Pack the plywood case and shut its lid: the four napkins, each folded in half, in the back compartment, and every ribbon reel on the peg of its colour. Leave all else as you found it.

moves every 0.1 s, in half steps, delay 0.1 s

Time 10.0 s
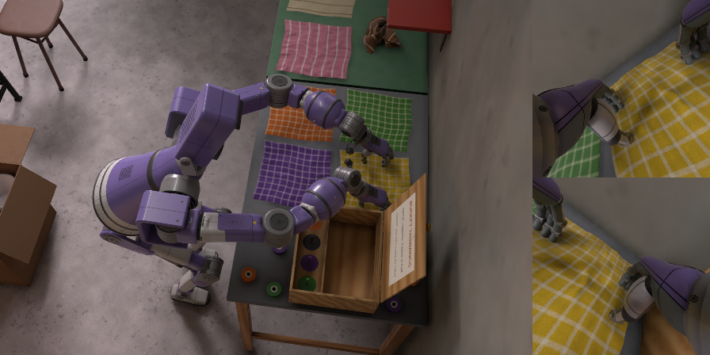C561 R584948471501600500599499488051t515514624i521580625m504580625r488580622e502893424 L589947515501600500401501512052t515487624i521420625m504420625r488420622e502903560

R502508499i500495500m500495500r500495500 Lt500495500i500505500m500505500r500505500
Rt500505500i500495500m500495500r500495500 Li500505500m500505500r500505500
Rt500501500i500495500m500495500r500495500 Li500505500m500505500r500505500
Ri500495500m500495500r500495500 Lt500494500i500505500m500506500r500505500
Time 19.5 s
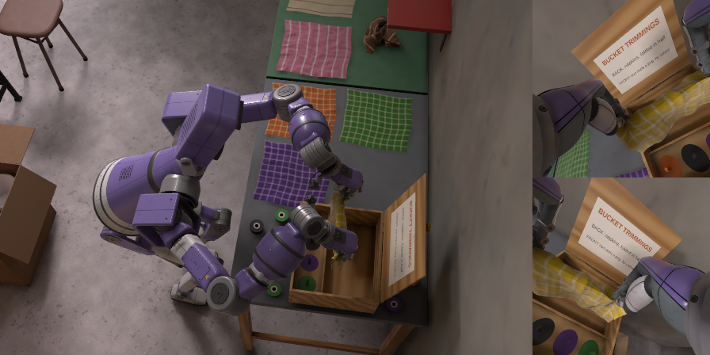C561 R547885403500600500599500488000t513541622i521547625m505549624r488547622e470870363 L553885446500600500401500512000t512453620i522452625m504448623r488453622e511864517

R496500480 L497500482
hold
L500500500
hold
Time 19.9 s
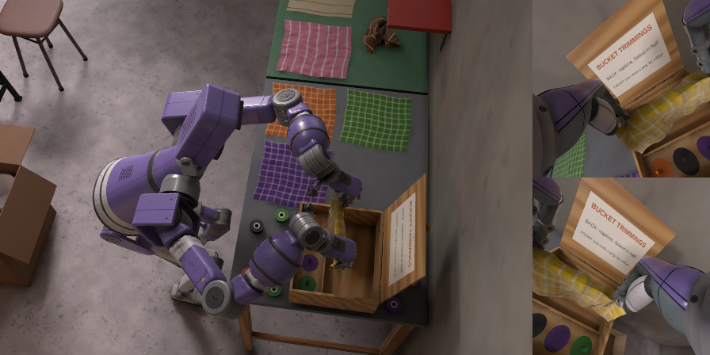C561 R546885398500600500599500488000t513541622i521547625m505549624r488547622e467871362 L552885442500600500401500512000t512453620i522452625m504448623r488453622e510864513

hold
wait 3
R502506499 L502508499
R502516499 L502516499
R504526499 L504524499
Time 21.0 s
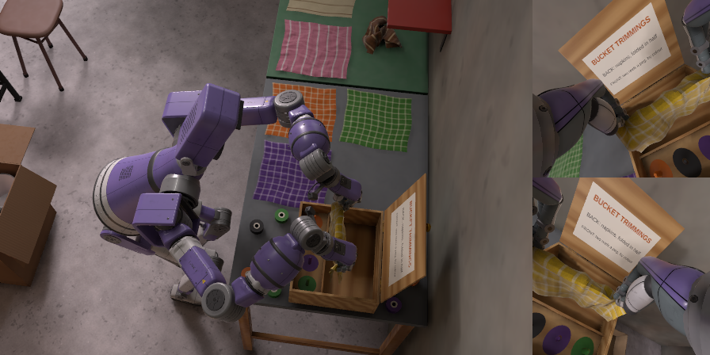C561 R547891398500600500599500488000t513541622i521547625m505549624r488547622e467874361 L553891442500600500401500512000t512453620i522452625m504448623r488453622e511868515

R506550498 L504550501
R502552499 L502550501e505524511
R498552501e489514491 L498550501499500498500e504520513
R492550500 L492550500
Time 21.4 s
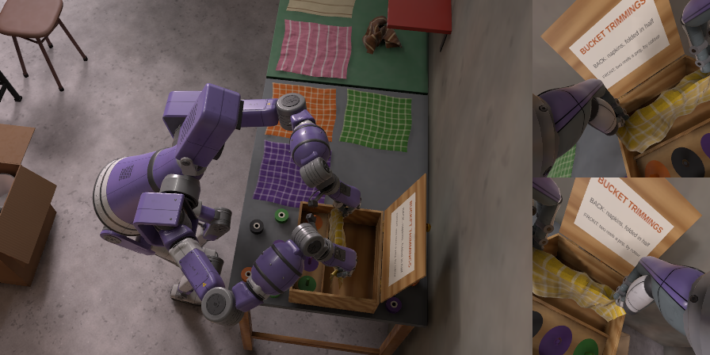C561 R548902398500600500599500488000t513541622i521547625m505549624r488547622e466879359 L554902442500600500401500512000t512453620i522452625m504448623r488453622e513874516

R488548501 L488550501
R488550501 L488550503
R490548501 L490548503
R498548501499500498500 L498550501
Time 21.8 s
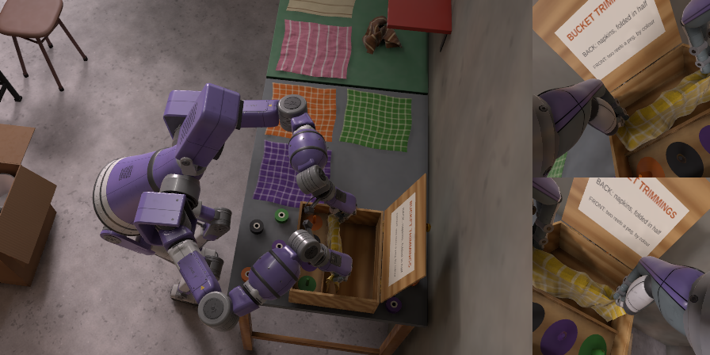C561 R546913398500600500599500488000t513541622i521547625m505549624r488547622e463882357 L551913442501600500401501512000t512453620i522452625m504448623r488453622e514879519

R510546499499500496500 L510546497501500496500
R522544496498500494500 L522542498500500494500
R532540495498500492500 L532538497500500492500
R536534496500500492500 L536536496498500492500e501514496
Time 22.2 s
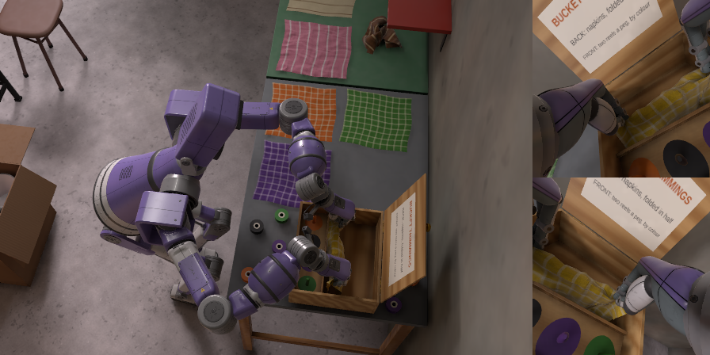C561 R548923398502600500599498488000t513540622i521547625m505549624r488547622e462887356 L553923442503600500401503512000t512453620i522452625m504448623r488453622e514885519

R536530494500500492500 L536532496498500494500
R529528494 L530526496498500494500
R520520496499500496500e505502503 L520520496
R510510499 L510510499499500496500
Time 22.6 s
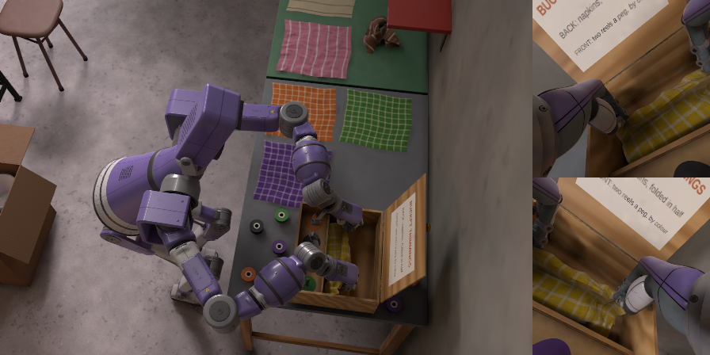C561 R555929397507600499599493488000t513540622i521547625m505549624r488547622e465890358 L561929441507600499401507512000t512453620i522452625m504448623r488453622e514888518

hold
hold
hold
hold
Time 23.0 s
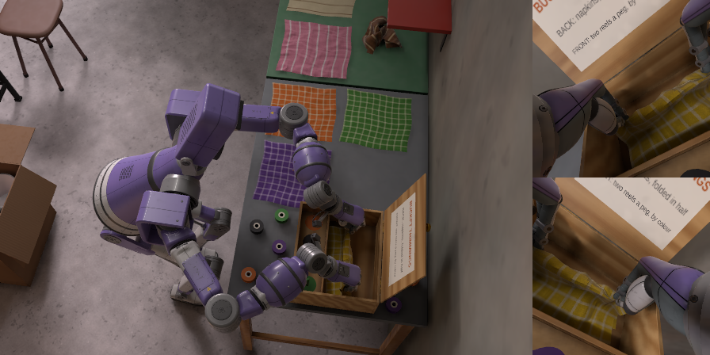C561 R557931397508600499599492488000t513540622i521547625m505549624r488547622e465890358 L562931441509600499401509512000t512453620i522452625m504448623r488453622e514889518

hold
R506504498499500498500 L506504500
R512510497499500496500 L512508499499500498500
R518518497500500494500 L518516497500500494500
R522520498500500492500 L522520496500500494500
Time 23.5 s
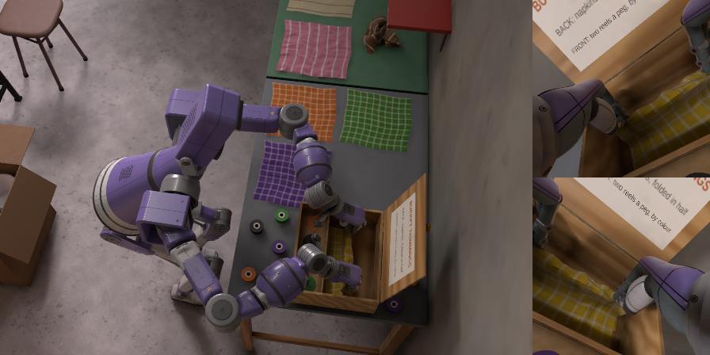C561 R558931397509600498599490488000t513540622i521547625m505549624r488547622e466890358 L563931441510600499401510512000t512453620i522452625m504448623r488453622e514890518

R524522497500500492500 L522522498500500494500
R524522497498500492500 L522522498498500492500
R522526496498500492500 L522526498497500490500
R518526497499500490500 L518528497497500490500
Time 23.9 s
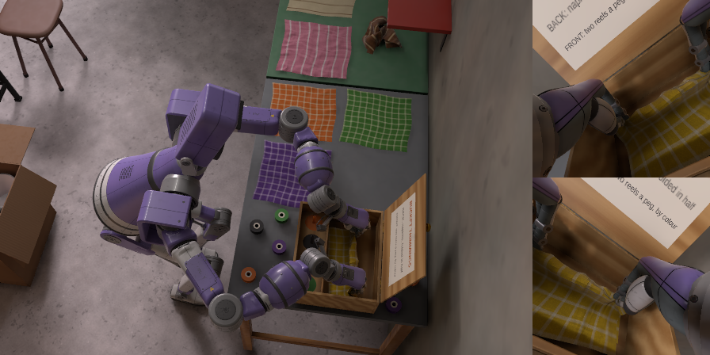C561 R563936396515599498598485488000t513540622i521547625m505549624r488547622e467893359 L568936440515599499402515512000t512454620i522452625m504448623r488453622e514892517

R514526498499500490500 L514524498500500492500
R510520499500500492500 L510520499500500494500
R508516500500500494500 L508516500498500494500
R506510498499500496500t506521489 L506512498498500494500t507479489
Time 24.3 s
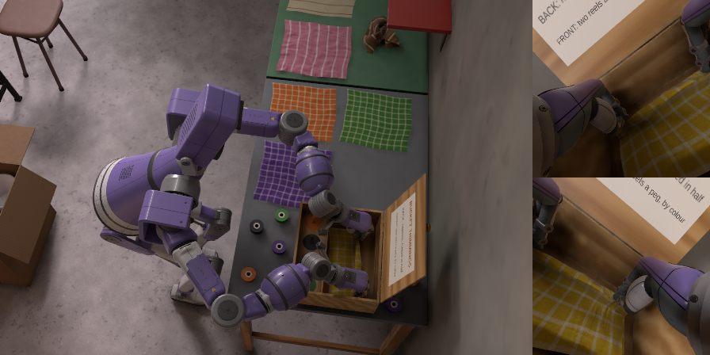C561 R566941396521598497597479488000t513544620i521545624m505548624r488547622e468896360 L571941440520598498403520512000t512454620i522452625m504448623r488453622e514896516

R504506499m500492495
Lm501506497
hold
hold
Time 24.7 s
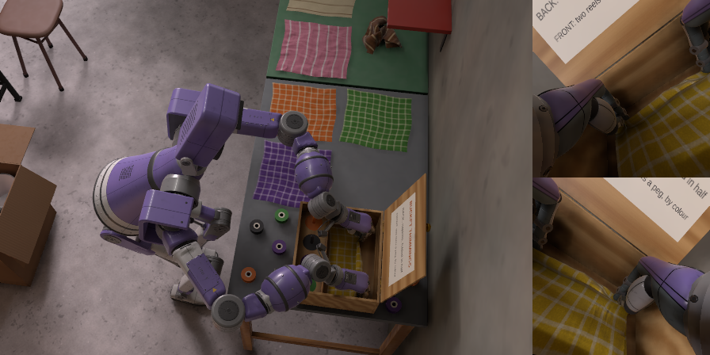C561 R567943395523597497597477488000t512544620i521545624m503548624r488547622e468897360 L572942439523597497403523512000t512453620i522452625m504448624r488453622e514897516

Rm502493496 Li496521489
Rt506516493i498488494m502496498r500503500 Lt506484492i497516492m500503497r500498500
Rt504502500i500503499m501505500r500507499 Lt504499500i499501498m499496500r499489501
Rt503487504i501518503m501514502r499516500 Lt503515504i500487501m499489501r500485501
Rt503484504i500518501m500512501r500513500 Lt504519505i499484501r500485500
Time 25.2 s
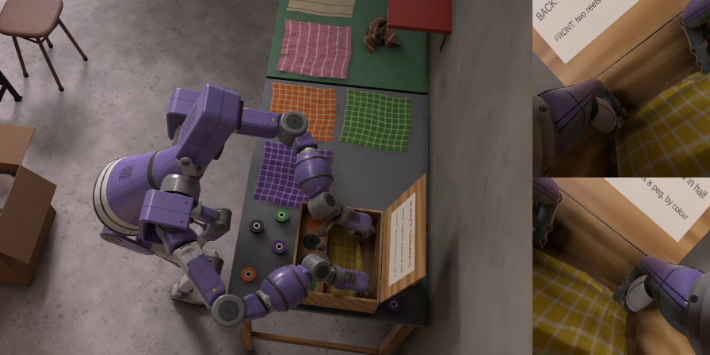C561 R567943395523597497597477488000t512544620i521546624m503549624r488549622e468897360 L572942439523597497403523512000t511453620i522451625m504446624r487450622e514897516

Ri500514501m500508500 Lt505522505i499482500m500491501r501490499
Rt501491502i499507500m501507500r500506500 Lt501510502i499491500r500495499
Rt500495501 Lt500502500i500498499
Li500501500
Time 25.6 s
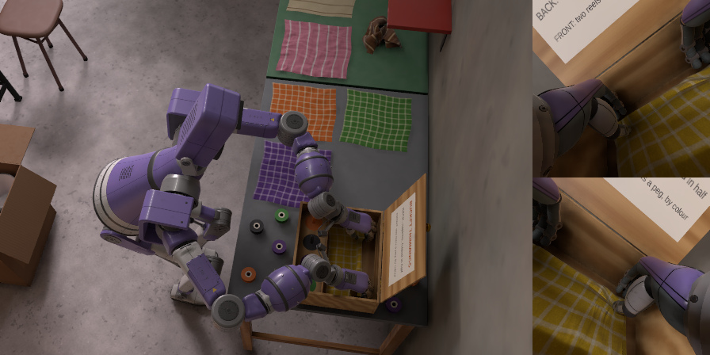C561 R567943395523597497597477488018t515530624i521564625m503561625r487562622e468897360 L572942439523597497403523512024t516473625i521433625m504435625r488435622e514897516

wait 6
Rt500500499
hold
hold
hold
Rt500500501
Rt500501501
hold
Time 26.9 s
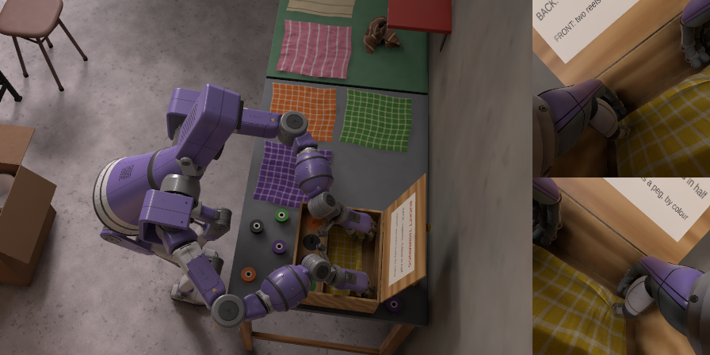C561 R567943395523597497597477488023t515528624i521565626m504565625r487565622e468897360 L572942439523597497403523512023t515472624i521434625m504434625r487434622e514897516

R498494501 L500496500501500502500
R498486501501500502500 L500488500e501484502
R496476501 L498474501501500502500
R497468503501500504500 L496466501501500504500
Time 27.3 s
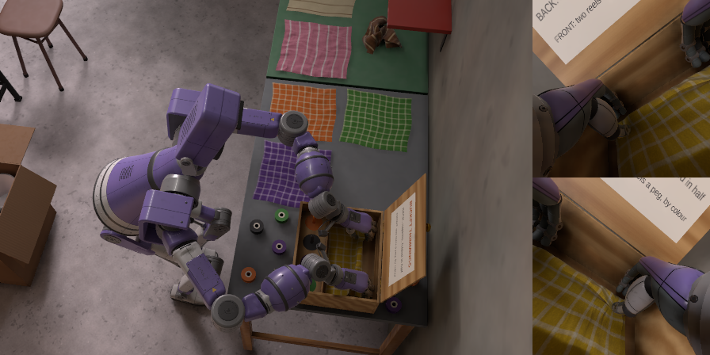C561 R567941395522597497597477488022t515529625i521565626m504565625r487565622e468897360 L572942439522598498403522512023t515472624i521434625m504434625r487434622e514896516

R494456502502500506500 L494456500500500506500
R492448502502500508500e504470501 L492448500500500508500
R490442501501500510500e504464501 L490442501501500510500
R488442501501500512500 L490442501501500512500
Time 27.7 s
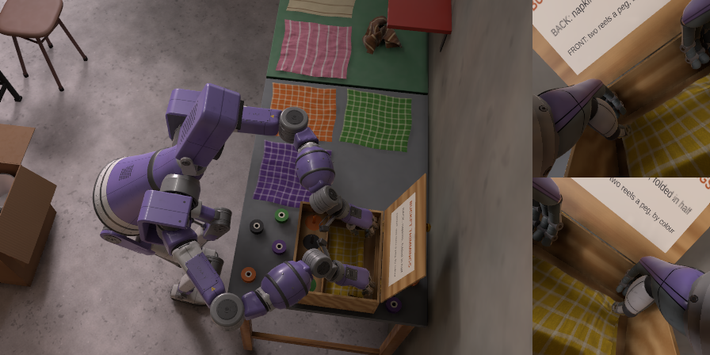C561 R566933396519598498597481488022t515529625i521565626m504566625r487565622e468892360 L571933439518598498402518512023t515472624i521434625m504434625r487434622e514891516

R488444501502500514500 L490444501502500514500
R488442501502500514500 L490442503502500514500
R490442501502500514500 L488444503502500514500
R488444501502500514500 L488442503501500512500e498460486
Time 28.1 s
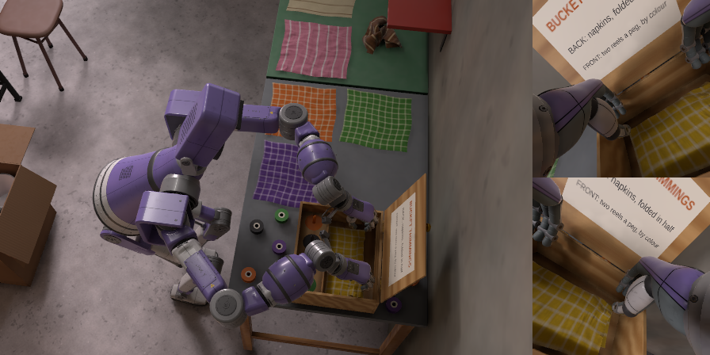C561 R563921396510600499599490488022t515529625i521565626m504566625r487566622e470886361 L568921440509600499401509512023t515472624i521434625m504434625r487434622e514884515

R490452503501498512500 L490452501503500510500
R492462502500498508500 L492464500502500508500
R496478501500500506500 L496478499502500506500
hold
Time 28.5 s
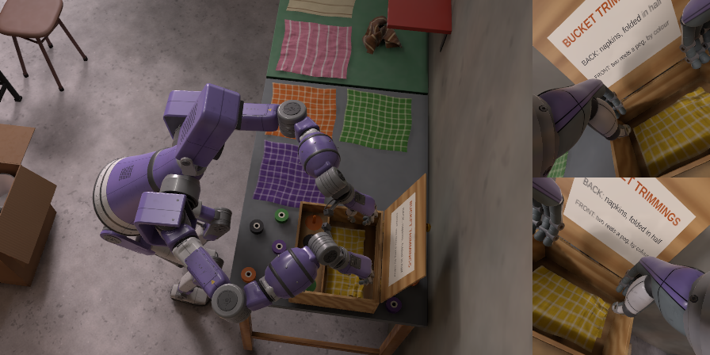C561 R560910397501600500599499488022t515529625i521565626m504566625r487566622e472881363 L566911440501600500401501512023t515472624i521434625m504434625r487434622e513878513

R500500500
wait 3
Lt501499500i500499500
Lt520496500i501488502m500492503r500497501
Lt542474490i503458496m500465505r499488502
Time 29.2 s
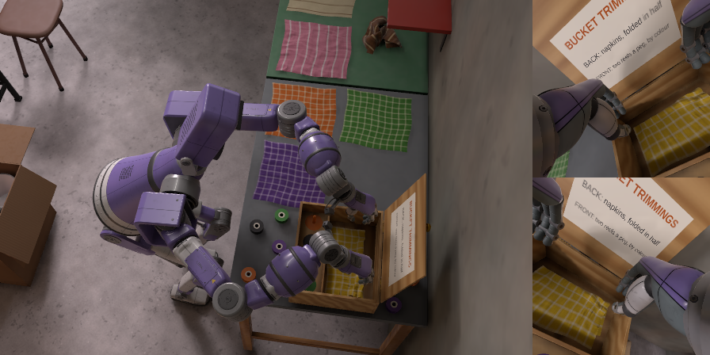C561 R560909397500600500599500488022t515529625i521565626m504566625r487566622e472881363 L566909440500600500401500512022t515472624i521434625m504434625r487434622e513877512

Lt549455474i505436482m500434493r497458499
Lt532441459i505438472m501426476r496433483
Lt504446458i503465479m501448474r496436474
Lt489465472i501487489
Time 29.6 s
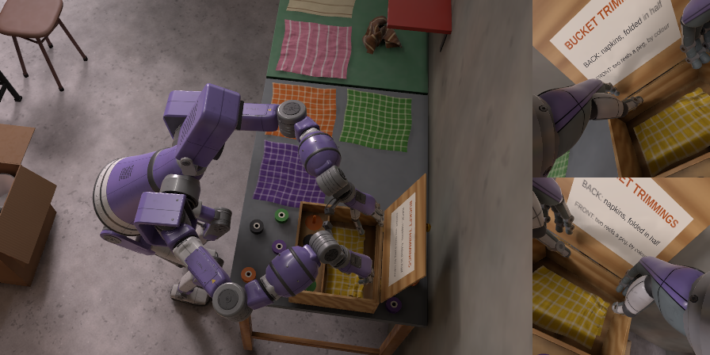C561 R560909397500600500599500488022t515529625i521565626m504566625r487566622e472881363 L566909440500600500401500512044t568432603i525374612m504373622r485395622e513877512

Lt488484488i500496496m500494496r500490492
Lt494498501i501502502m500509505r501504504
Lt494508511i502514512m500557513r502535520
Lt488516516i503520516m501596484r505585508
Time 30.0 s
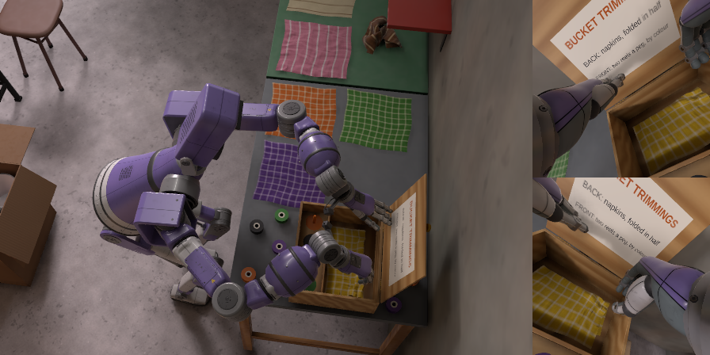C561 R560909397500600500599500488022t515529625i521565626m504566625r487566622e472881363 L565909440500600500401500512024t559398576i527360601m504360614r483360602e513877512

Lt478520515i502524516m501587446r507598465
Lt481516509r506568439
Lt486508503i499511505
Lt495503501
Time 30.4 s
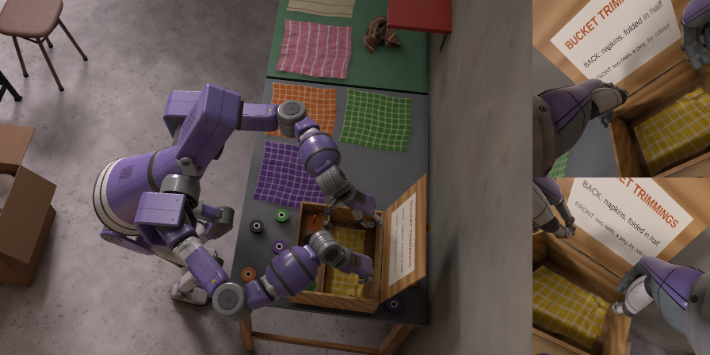C561 R560909397500600500599500488022t515529625i521565626m504566625r487566622e472881363 L566909440500600500401500512000t538417594i529385619m505460576r490463581e513877512

Lt499502501m500500495r500499495
B500499500
Lt500502500 B500495500
Lt500501499 B499489500
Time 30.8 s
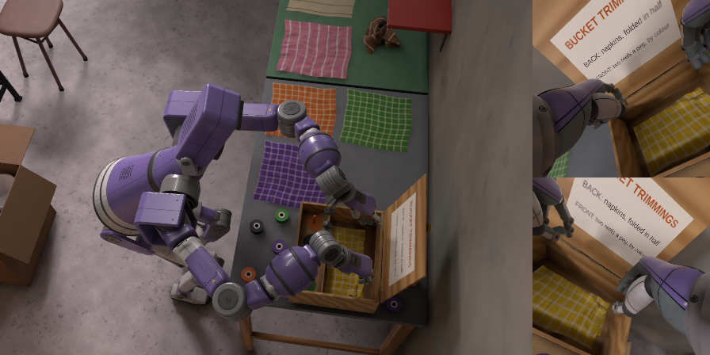C561 R560909397500600500599500488022t515529625i521565626m504566625r487566622e472881363 L566909440500600500401500512000t534421595i528390621m505460565r490463559e513877512

Lt499501499 B499482500
Lt499500500 B499475499
B500470499
B500467500
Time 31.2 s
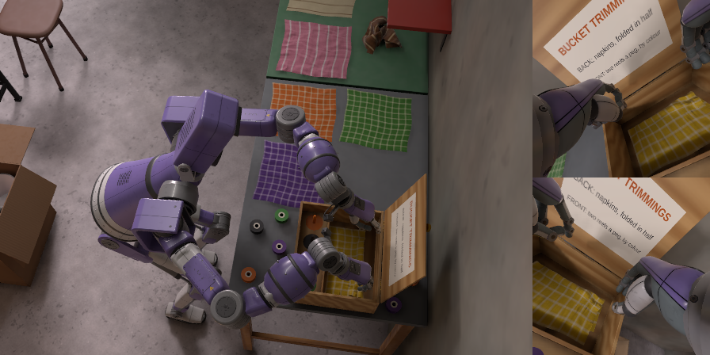C561 R559909390500600500599500488022t515529625i521565626m504566625r487566622e471881356 L564909433500600500401500512000t533422594i528390621m505460564r490463559e512877505

B500465500
B499466500
B499467499
B499471499
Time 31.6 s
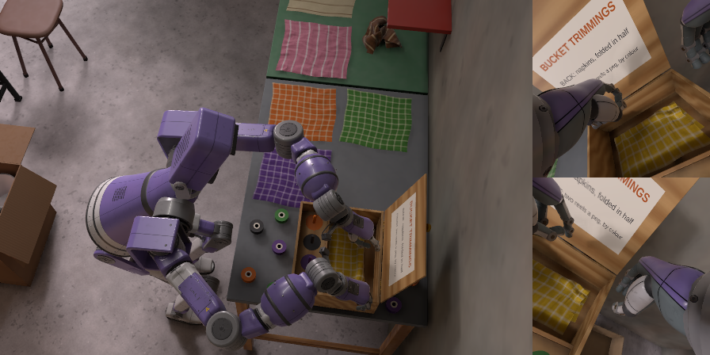C561 R557910375500600500599500488022t515529625i521565626m504566625r487566622e469881342 L563909419500600500401500512000t532422594i528390621m505460564r490463559e510877491

B500475500
B500481500
B500487500
hold
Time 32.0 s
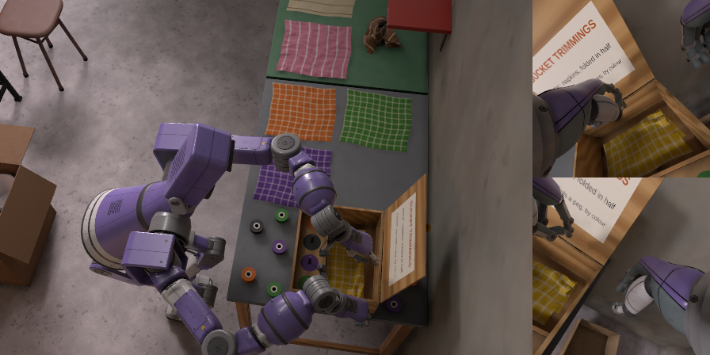C561 R555910364500600500599500488022t515529625i521565626m504566625r487566622e467881331 L561909408500600501401500512000t532422594i528390621m505460564r490463559e509877480

hold
hold
hold
hold
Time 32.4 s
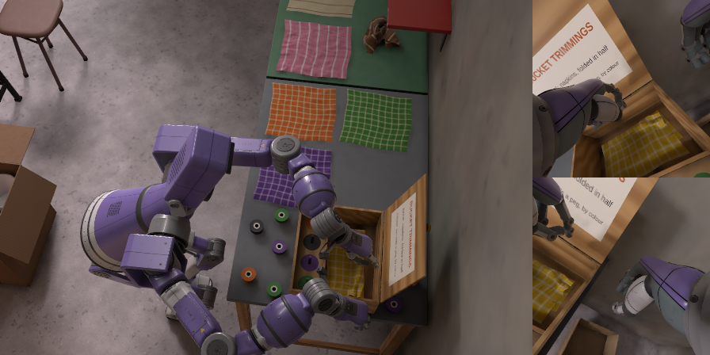C561 R555909363500600500599500488022t515529625i521565626m504566625r487566622e467881330 L561909407500600500401500512000t532422594i528390621m505460564r490463559e508877478

R497498497 L499500498500508500500
R492496494 L498500501500516500500
R487492489 L496502501499526498500
R481490485 L496502501499534498500
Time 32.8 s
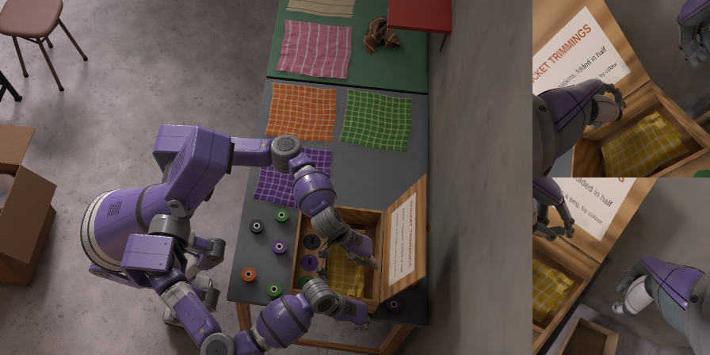C561 R554909362500600500599500488022t515529625i521565626m504566625r487566622e467881329 L561909406500600500402500518000t532422594i528390621m505460564r490463559e509877480

R481490483 L496502499498536501500
R481492483 L494502500498536501500
R483492484 L494504500499536498500
R481490485 L496502499499538498500
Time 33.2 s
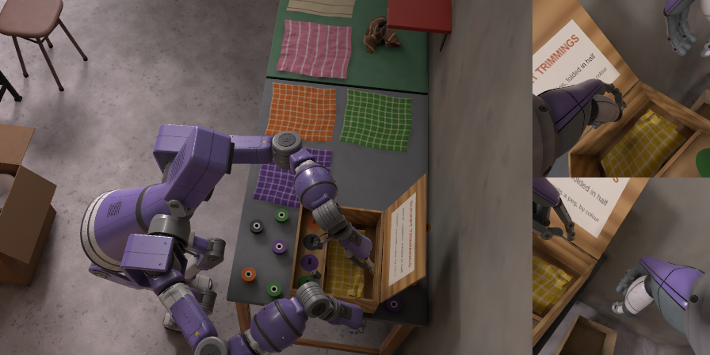C561 R550907359500600500599500488022t515529625i521565626m504566625r487566622e463881327 L559910406501600500409501542000t532422594i528390621m505460564r490463559e509880485

R481490485 L496504499500538500500
R483492484 L496506499498538501500
R487494489 L494506500498536501500e501508512
R489494491 L496508499500536500500
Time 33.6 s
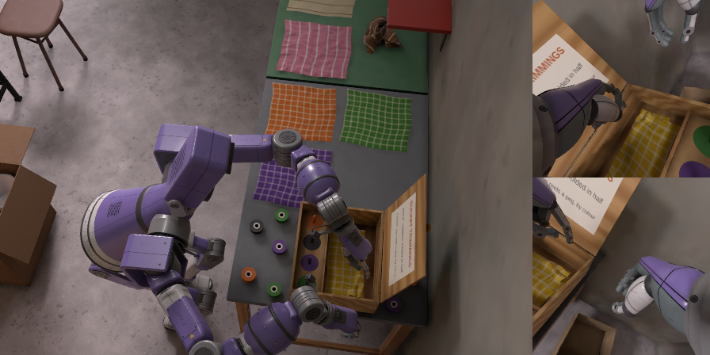C561 R547905356500600500599500488022t515529625i521565626m504566625r487566622e459880325 L558911406501600499424502565000t532422594i528390621m505460564r490463559e509883488

R492496494 L496506499499538498500
R493496496 L496508499498538501500
R493498496 L496508499498538501500
R495498495 L496508499500538500500
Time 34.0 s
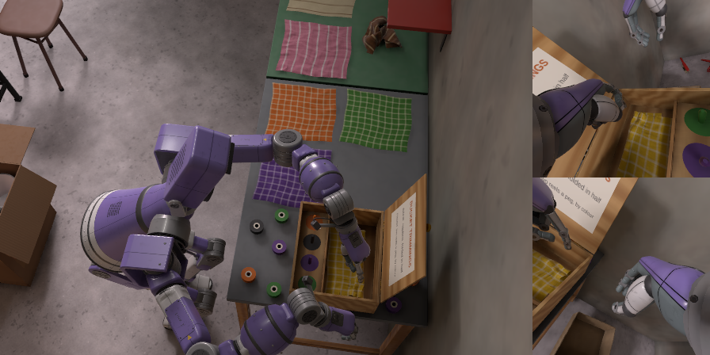C561 R545904354500600500599500488022t515529625i521565626m504566625r487566622e457880323 L557912406501600498445502583000t532422594i528390621m505460564r490463559e510886490

R495498497 L496510499500538500500
R496498499 L496510499500536500500
R496498499 L494512500500536500500
L493510498498536501500
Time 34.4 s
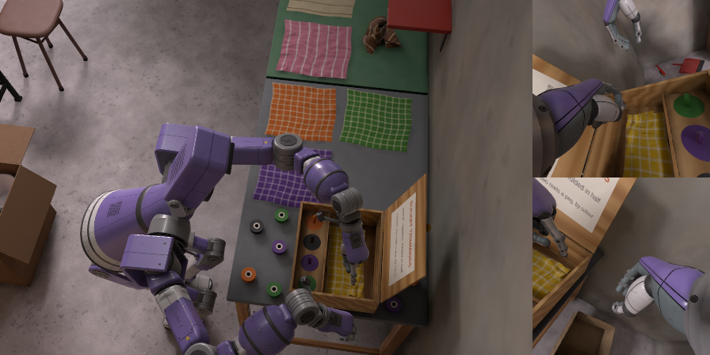C561 R543904354500600500599500488022t515529625i521565626m504566625r487566622e456880323 L556914406501600498469502595000t532422594i528390621m505460564r490463559e510888488

R498498499 L496512499498538501500
R498498499 L498512499499538498500
R498498499 L498514499499536498500
L496518499500534500500
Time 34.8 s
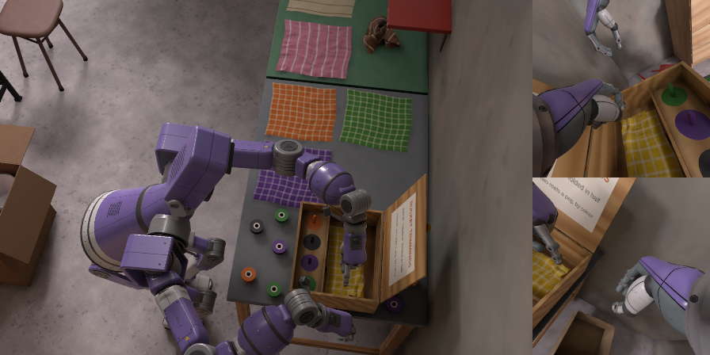C561 R543903353500600500599500488022t515529625i521565626m504566625r487566622e456880323 L555917405500600496496504600000t532422594i528390621m505460564r490463559e510890483

R498500499 L495542497500522500500e499510484
R498500499 L496566493
L498580494
L498580494
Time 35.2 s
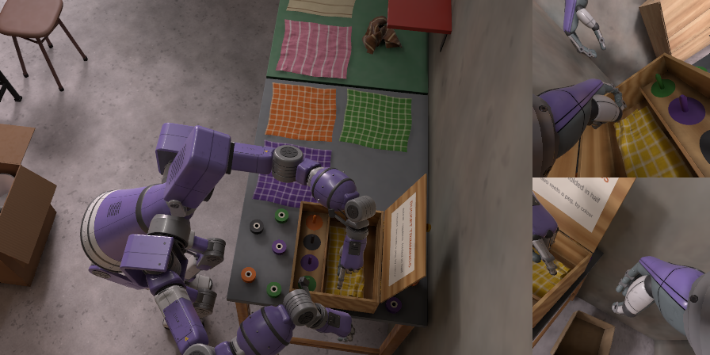C561 R542903353500600500599500488022t515529625i521565626m504566625r487566622e455880322 L554925405500600496512504599000t532422594i528390621m505460564r490463559e509893479

L500570494
L498560494
L499540496
L499528496
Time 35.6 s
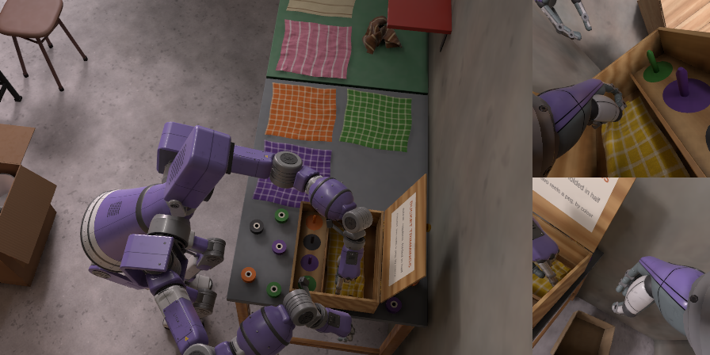C561 R542903353500600500599500488022t515529625i521565626m504566625r487566622e455880322 L554940403500600496512504599000t532422594i528390621m505460564r490463559e508901479

L499516498
hold
hold
L500500500
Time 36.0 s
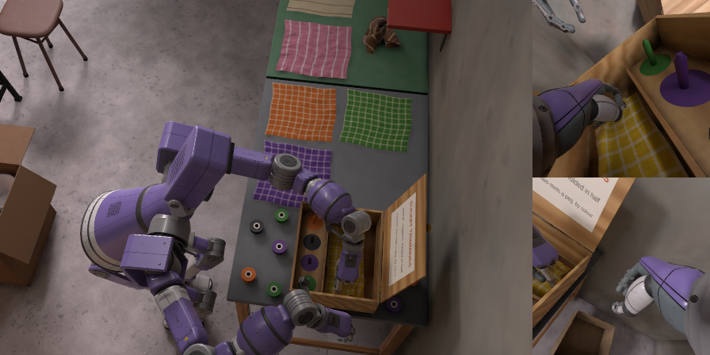C561 R542903353500600500599500488022t515529625i521565626m504566625r487566622e455880322 L554944403500600496512504599000t532422594i528390621m505460564r490463559e508903478

hold
L499506498
L499510498
L499510498
L500506500
L500504500
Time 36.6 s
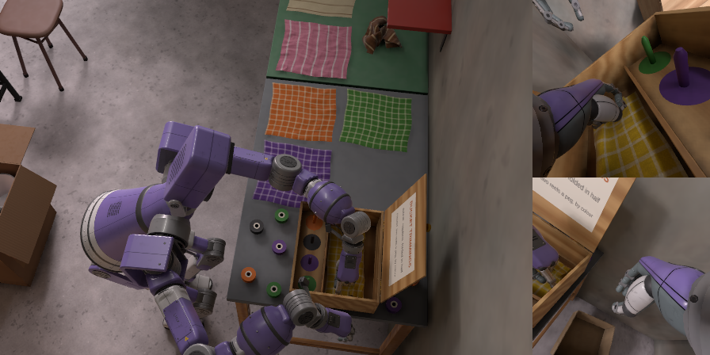C561 R542903353500600500599500488022t515529625i521565626m504566625r487566622e455880322 L554945403500600496512504599000t532422594i528390621m505460564r490463559e507904478

L500504500
L500504500
L500504500
L500504500
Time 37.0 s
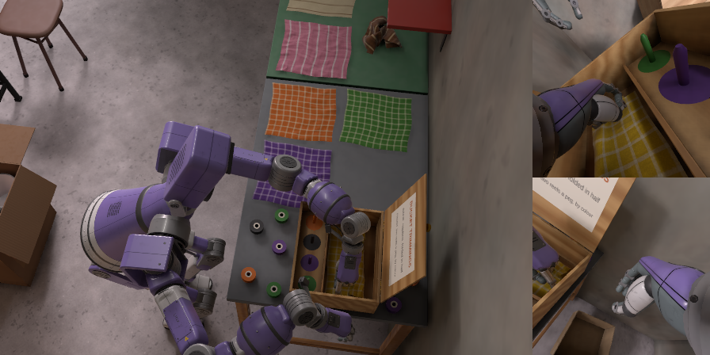C561 R542903353500600500599500488022t515529625i521565626m504566625r487566622e455880322 L554946403500600496512504599000t532422594i528390621m505460564r490463559e507905478

L500504500
hold
L500504500
Li501501500
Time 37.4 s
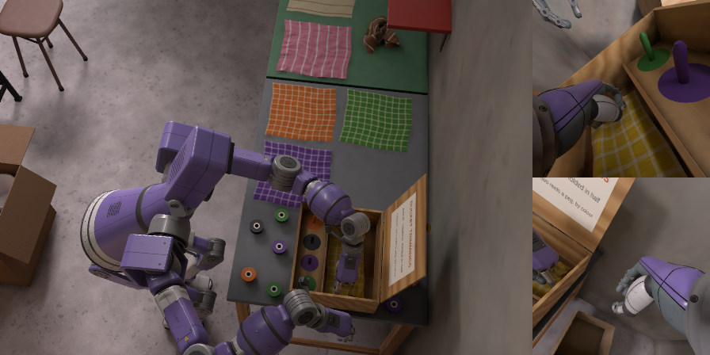C561 R542903353500600500599500488022t515529625i521565626m504566625r487566622e455880322 L554947403500600496512504599000t532422594i528390621m505460564r490463559e507905478

L500504500
R500500500 Li501501501
hold
hold
